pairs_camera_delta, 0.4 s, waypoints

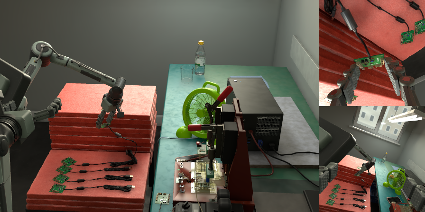R -324 -8 1087, 13 -38 92, 98 -6 -17, 116. L -254 73 1900, -35 65 68, -67 34 -66, 49. Camera 1186, 0 -89 -45

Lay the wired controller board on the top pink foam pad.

R: position x=+0 y=+0 z=+0 rotation rx=+0.0 ry=+0.1 rz=+0.0 | L: position x=-84 y=+106 z=+54 rotation rx=+4.6 ry=-2.8 rz=+4.6 grip=-19
